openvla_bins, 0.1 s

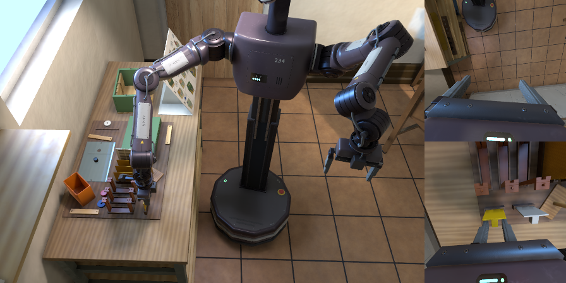R -271 243 1503, -3 63 77, 3 -77 63, 29. L 395 90 1036, 1 63 77, 97 18 -15, 110. Base. Camera 2266, -1 -63 -77

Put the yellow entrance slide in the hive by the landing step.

128 128 128 128 128 128 25 128 128 128 128 128 128 255 128 128 128
